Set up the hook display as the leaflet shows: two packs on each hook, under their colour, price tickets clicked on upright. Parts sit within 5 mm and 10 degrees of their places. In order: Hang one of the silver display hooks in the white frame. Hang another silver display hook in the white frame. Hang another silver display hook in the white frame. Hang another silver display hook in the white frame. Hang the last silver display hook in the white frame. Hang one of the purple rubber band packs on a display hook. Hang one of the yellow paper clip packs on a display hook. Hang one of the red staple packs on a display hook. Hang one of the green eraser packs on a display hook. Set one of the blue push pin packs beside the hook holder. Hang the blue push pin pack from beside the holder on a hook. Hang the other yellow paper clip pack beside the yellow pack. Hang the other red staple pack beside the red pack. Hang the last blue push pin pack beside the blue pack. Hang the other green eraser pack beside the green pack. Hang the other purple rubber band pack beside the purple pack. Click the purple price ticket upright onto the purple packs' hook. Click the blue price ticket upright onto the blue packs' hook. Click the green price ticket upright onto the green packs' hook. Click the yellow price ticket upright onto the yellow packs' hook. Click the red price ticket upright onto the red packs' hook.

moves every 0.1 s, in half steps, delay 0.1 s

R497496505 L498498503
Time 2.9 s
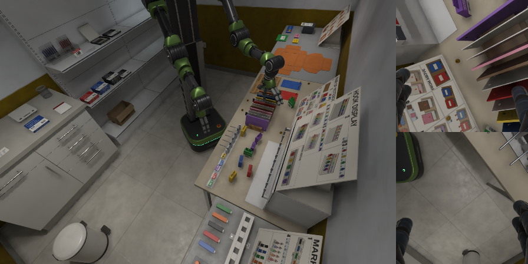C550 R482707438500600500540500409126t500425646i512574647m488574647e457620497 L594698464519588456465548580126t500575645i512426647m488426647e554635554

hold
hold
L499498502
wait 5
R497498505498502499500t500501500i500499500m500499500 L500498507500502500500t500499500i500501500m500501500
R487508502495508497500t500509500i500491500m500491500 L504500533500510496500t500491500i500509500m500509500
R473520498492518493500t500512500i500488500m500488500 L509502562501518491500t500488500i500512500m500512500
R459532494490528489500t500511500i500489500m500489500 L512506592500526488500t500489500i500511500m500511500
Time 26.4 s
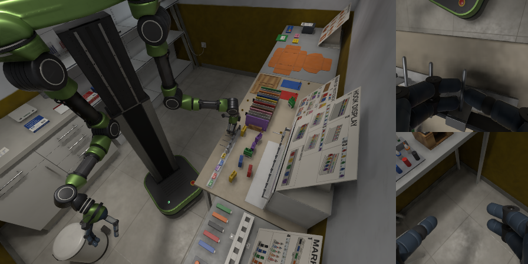C550 R379700284519577439405500470064t500459645i512540646m488540646e364658398 L530741441486594468548535581001t500510630i512492631m488491630e446660448

Lt500499499i500501499m500501500
Lt500492495i500506496m500504497
Lt500485490i500511493m500509494
Lt500482487i500514491m500512492
Lt500485488m500512492
Lt500489492i500512493m500510494
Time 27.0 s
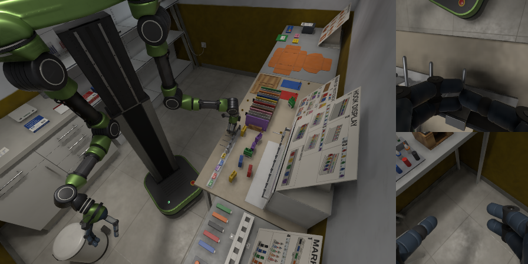C550 R379700284519577439405500470064t500459645i512540646m488540646e364658398 L530740441486594468548535581000t500505626i512493630m488493629e446660448

Lt500492495i500510495m500508496
L497498501t500494497i500508497m500506497
L497490501t500496498i500506497m500504498
L497480501t500498500i500504499m500502499
L499472502
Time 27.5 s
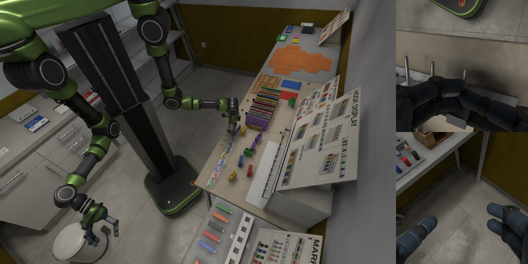C550 R379700284519577439405500470064t500459645i512540646m488540646e364658398 L530740441486594468548535581000t500505627i512494630m488493630e446660448

L499460502t500497498i500504497m500503498
L499448502t500495497i500506497m500504498
L506432494m500505498
L516416482t500494496m500505497
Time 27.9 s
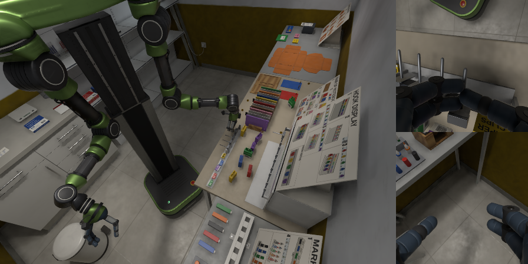C550 R379700284519577439405500470064t500459645i512540646m488540646e364658398 L530733441486594468548535581000t500506628i512494630m488493630e445660448

L532406463t500493496i500507496m500506497
L546404444
L560412429501500503500t500492495i500508496m500506496
L570426416
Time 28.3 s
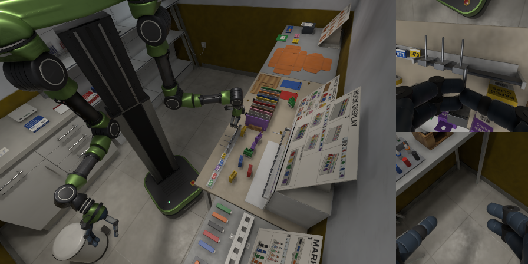C550 R379700284519577439405500470064t500459645i512540646m488540646e364658398 L535718434486594469548534581000t500506628i512494631m488493630e448660448

L577444408t500491494i500508495m500507496
L580460403
L582470400501500503500t500490493i500509494m500508495
L582474400
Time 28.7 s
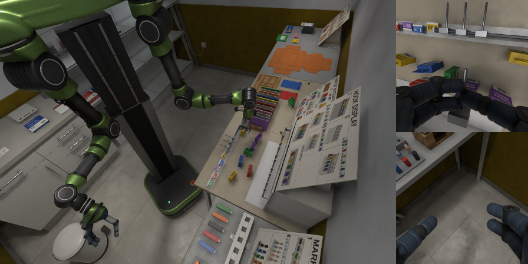C550 R379700284519577439405500470064t500459645i512540646m488540646e364658398 L548708419485594469547534581000t500506628i512494631m488493630e463658444

L583476401
L585478406t500489492i500510494m500509495
L587482415
L584486427t500488491i500511493m500510494
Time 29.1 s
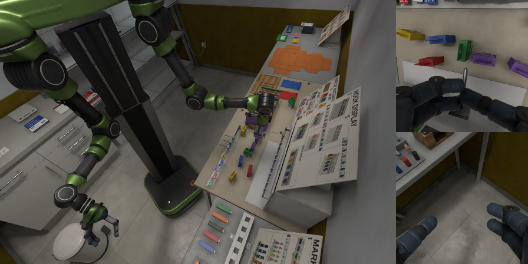C550 R379700284519577439405500470064t500459645i512540646m488540646e364658398 L563705402483594470547534581000t500506628i512494631m488493630e481653436

L575490442
L561494457t500487490
L541496475
L521496489t500486489i500512492m500511493
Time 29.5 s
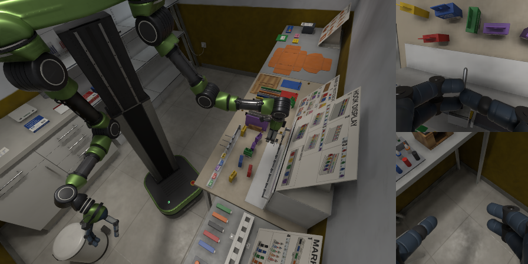C550 R379700284519577439405500470064t500459645i512540646m488540646e364658398 L575704392483594470547535581000t500506628i512494631m488494630e495645428

hold
Lt500485488i500513491m500512492
L497498501
hold
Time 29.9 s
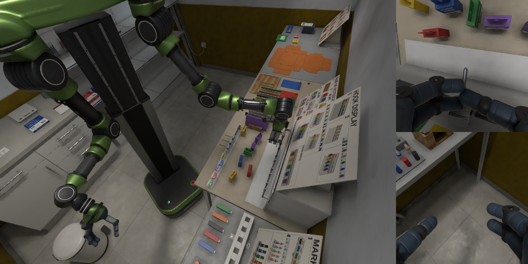C550 R379700284519577439405500470064t500459645i512540646m488540646e364658398 L577704391484594469547535581000t500506628i512494631m488493630e498643427

hold
L501498498504502498500
L505498496508502495500
L507498492510500495500
L508500491510500495500
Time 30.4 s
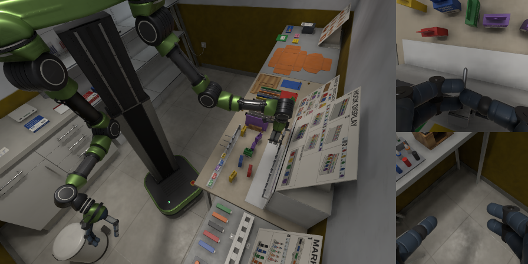C550 R379700284519577439405499470064t500459645i512540646m488540646e364658398 L578704390485595472548532582000t500506628i512494631m488493630e498643426

L508502491510500495500
L506504494509500494500
L504508498
L500512500
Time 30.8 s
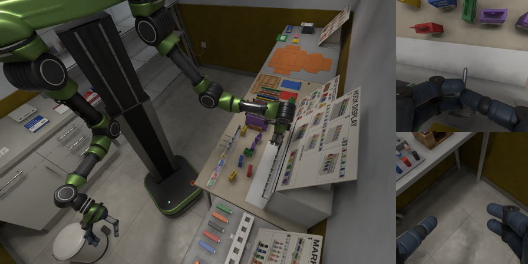C550 R379700284519577439405500470064t500459645i512540646m488540646e364658398 L579705389488597477549526583000t500506628i512494631m488494630e499641424

L500518500501500498500
L498520499
L497522501
L497520501
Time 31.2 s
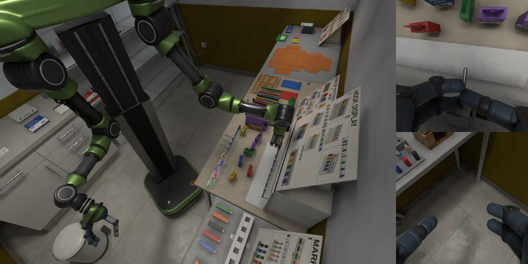C550 R379700284519577439405500470064t500459645i512540646m488540646e364658398 L579708389489597478549525584000t500506628i512494631m488494630e499641423

hold
hold
hold
Lt500488491i500510494m500509495
Lt500496497i500504498m500503498
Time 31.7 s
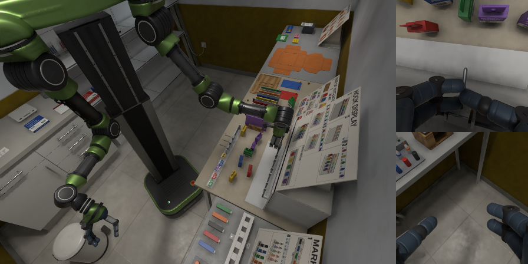C550 R379700284519577439405500470064t500459645i512540646m488540646e364658398 L579710389489597478549525584000t500506628i512494631m488494630e499641423

Lt500501500i500499500m500499500
Lt500502500i500498500m500498500
Lt500504500i500496500m500496500
Lt500505500i500495500m500495500
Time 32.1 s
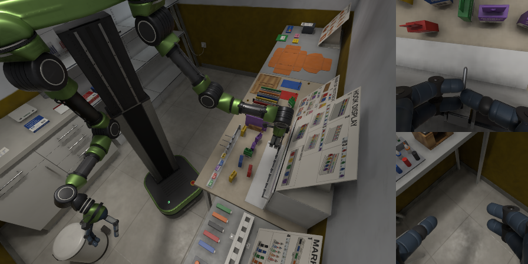C550 R379700284519577439405500470064t500459645i512540646m488540646e364658398 L579710389489597478549525584000t500507628i512493631m488493630e499641423

Lt500509501i500491500m500492500
Li500493500
Lt500505501
hold
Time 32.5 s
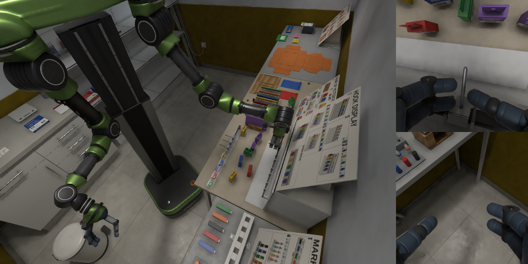C550 R379700284519577439405500470064t500459645i512540646m488540646e364658398 L579710389489597478549525584013t500516629i512485631m488485630e499641423

L497496501
L493484503
L486470508
L468462518
L448464532
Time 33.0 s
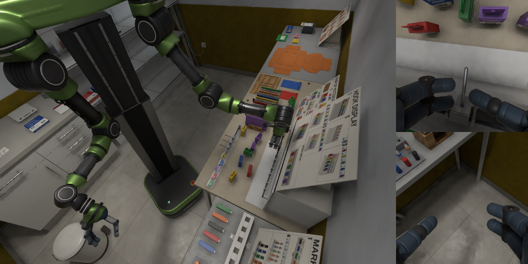C550 R379700284519577439405499470064t500459645i512540646m488540646e364658398 L579708389489597478549525584015t500516629i512484631m488484630e498642424

L422478548
L402492562499500502500
L393516573496500502500
L393534580
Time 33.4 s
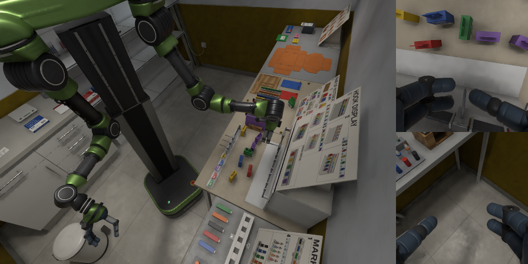C550 R379700284519577439405500470064t500459645i512540646m488540646e364658398 L568704396489597478549524584015t500516629i512484631m488484630e487650430

L396548582493500503500
L399554581493502503500
L401558583493502503500
L405560580495502501500
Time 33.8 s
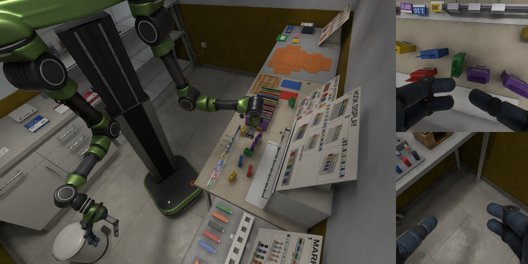C550 R379700284519577439405500470064t500459645i512540646m488540646e364658398 L551711410488596475549528583015t500516629i512484631m488484630e468657440

L408564578495500501500
L414566572495500501500
L420568566495500501500
L430566558496500502500
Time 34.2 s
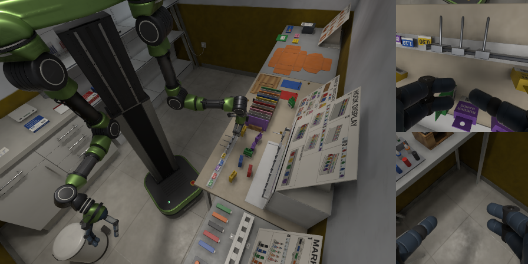C550 R379700284519577439405500470064t500459645i512540646m488540646e364658398 L535721423487595472549531581015t500516629i512484631m488484630e451660447

L443556547
L459544533497500501500
L476526520
hold
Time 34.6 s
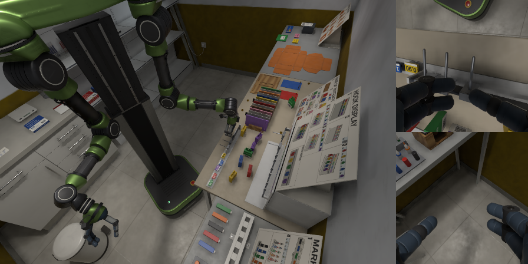C550 R379700284519577439405500470064t500459645i512540646m488540646e364658398 L525731431486594469549534581015t500516629i512484631m488484630e441659449

L497502505
L499500502
hold
hold
L501514498
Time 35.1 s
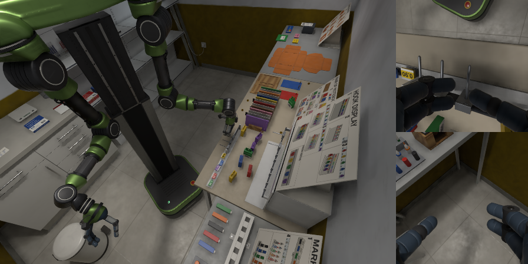C550 R379700284519577439405500470064t500459645i512540646m488540646e364658398 L524733432486594469549534580015t500516629i512484631m488484630e439659449

L503530495
L503536495
L502532497
L500524500
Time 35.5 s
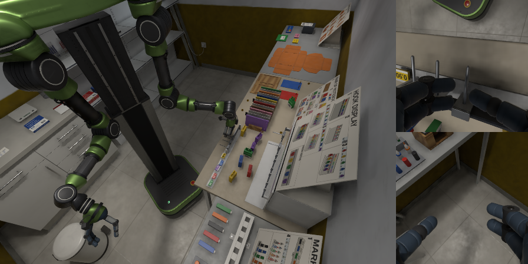C550 R379700284519577439405500470064t500459645i512540646m488540646e364658398 L524738432486594469549534580015t500516629i512484631m488484630e441659449

L499518502
L499510502
hold
hold
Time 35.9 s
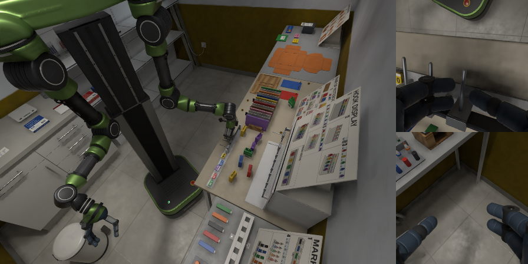C550 R379700284519577439405500470064t500459645i512540646m488540646e364658398 L524741431486594469549534580015t500516629i512484631m488484630e442659449

hold
Lt500496501i500505500m500504501
hold
Lt500495500i500505500m500505500
Lt500495500i500505500m500505500
Lt500495500i500505500m500505500
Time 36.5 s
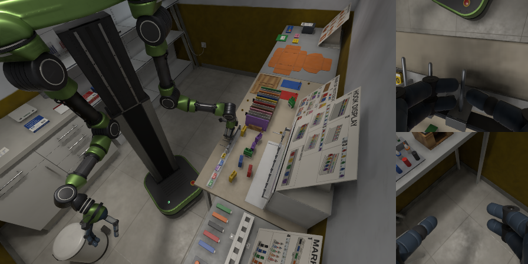C550 R379700284519577439405500470064t500459645i512540646m488540646e364658398 L524741431486594469549534580008t500513630i512488631m488488631e442659449

Lt500495500i500505500m500505500
Lt500500499i500500499m500505500
Lt500493495i500505496m500505496
Lt500487490i500510493m500509493
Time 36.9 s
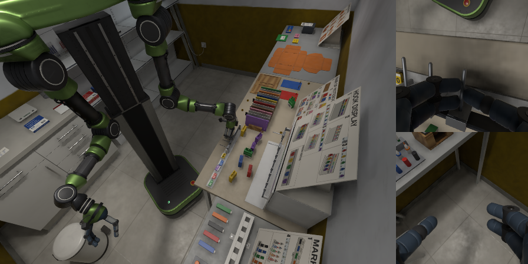C550 R379700284519577439405500470064t500459645i512540646m488540646e364658398 L524741431486594469549534580001t500510630i512491631m488492632e442659449

Lt500482486i500514491m500513490
Lm500512492
Lt500489493i500512494
L497498501t500491495i500510495m500509495
L497490501t500493496i500508496m500507496
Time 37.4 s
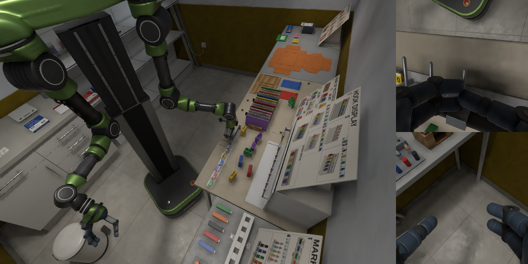C550 R379700284519577439405500470064t500459645i512540646m488540646e364658398 L525740431486594469549534580000t500504625i512493629m488493629e442659449

L497480501t500496498i500506497m500505497
L497472501
L499460502
L499448502t500494497i500507497m500506497
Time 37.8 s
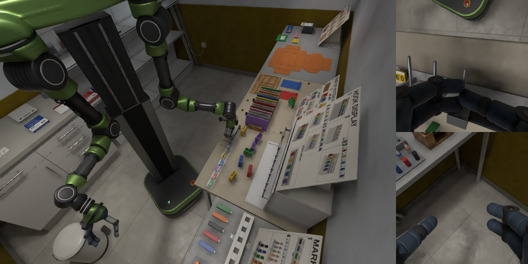C550 R379700284519577439405500470064t500459645i512540646m488540646e364658398 L524738431486594469549534580000t500505626i512493630m488493630e441659449

L507436488
L521430466t500493496i500507496m500507496
L537430438t500492495i500508495m500508495
L552438414501500503500t500491494i500509495
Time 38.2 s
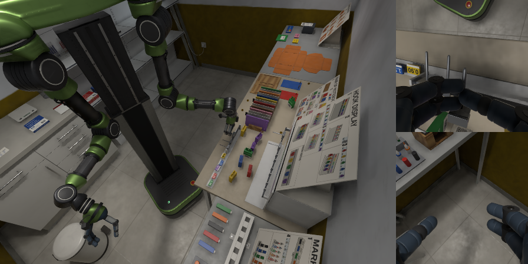C550 R379700284519577439405500470064t500459645i512540646m488540646e364658398 L525728430486594469549534581000t500505627i512494630m488494630e441659449

L559446398m500509495
L564450391
L562452390t500490493i500510494m500509494
L562452390499500502500
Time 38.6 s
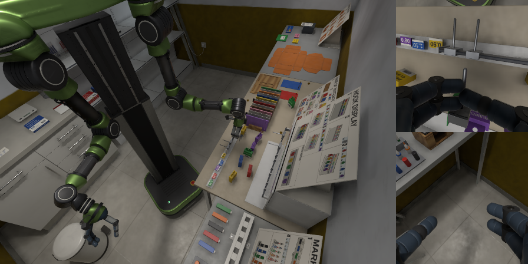C550 R379700284519577439405500470064t500459645i512540646m488540646e364658398 L535719414485594470548534581000t500505627i512494630m488494630e453660446

L561450392t500489492m500510493
L562450390501500503500
L564452394t500488491i500511493
L569458397
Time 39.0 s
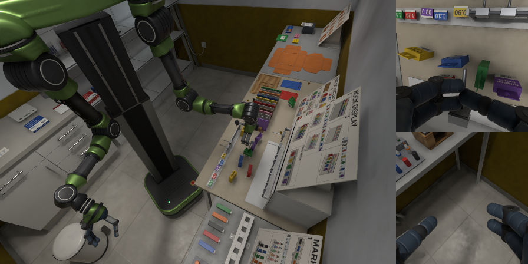C550 R379700284519577439405500470064t500459645i512540646m488540646e364658398 L545711395484594470548534581000t500505627i512494630m488494630e469657437

L574466409t500487490i500512492m500511492
L578474421
L571482438
L559490456t500486489i500513491m500512491
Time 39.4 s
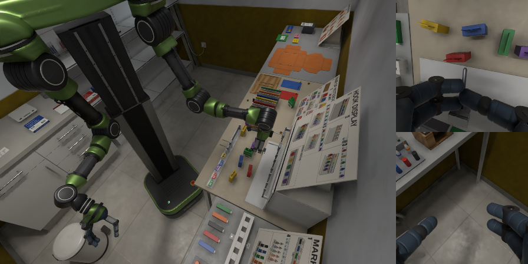C550 R379700284519577439405500470064t500459645i512540646m488540646e364658398 L558705379483594471548534581000t500505627i512494630m488494630e485650426

L541494475
L521496489
hold
hold
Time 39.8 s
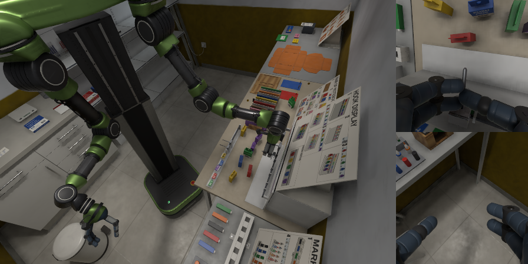C550 R379700284519577439405500470064t500459645i512540646m488540646e364658398 L566704372483594471548534581000t500505627i512494630m488494630e493644420

hold
L504498498502500497500
L508498495505502496500
L511498493509502494500
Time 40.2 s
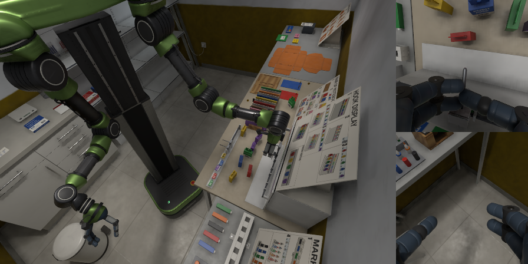C550 R379700284519577439405500470064t500459645i512540646m488540646e364658398 L566704372484594471548534581000t500505627i512494630m488494630e493644420

L511498493509502494500
L509504494508502495500
L507508497
L503512499
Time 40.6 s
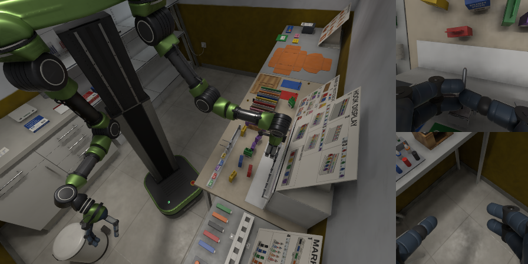C550 R379700284519577439405500470064t500459645i512540646m488540646e364658398 L569704371486596475550528582000t500505627i512494630m488494630e495642418

L502512501501500498500
L499516502
L499518502
L499520502
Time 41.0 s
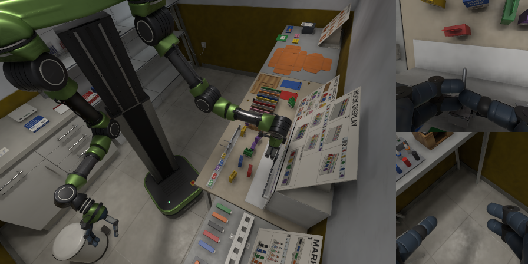C550 R379700284519577439405500470064t500459645i512540646m488540646e364658398 L569707371487596476550527582000t500505627i512494630m488494630e495641417

L499516502
L499510502
hold
hold
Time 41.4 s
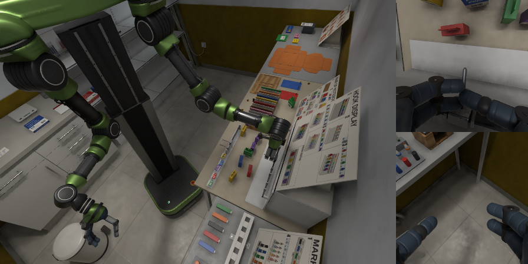C550 R379700284519577439405500470064t500459645i512540646m488540646e364658398 L569710371487596476550527582000t500505627i512494630m488494630e495641417

L497500501m500512492
Lt500492493i500508494m500507494
Lt500503499i500498498m500498498
Lt500511502i500491500m500491500
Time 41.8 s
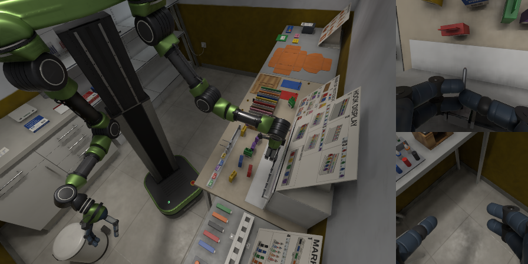C550 R379700284519577439405500470064t500459645i512540646m488540646e364658398 L569710371487596476550527582000t500505627i512494630m488494630e495641417

Lt500512503i500490501m500490501
Lt500510503i500491502m500491502
Li500496501m500496501
Lt500501500
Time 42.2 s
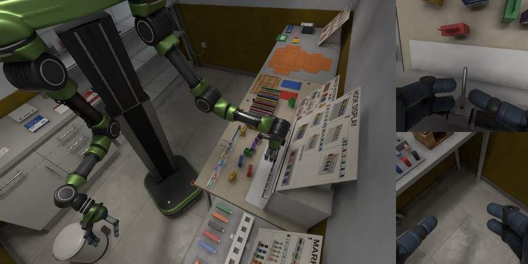C550 R379700284519577439405500470064t500459645i512540646m488540646e364658398 L569710371487596476550527582015t500517629i512485630m488485630e495641417

L498496503
L495484504
L488470509
L468462518
L446464531
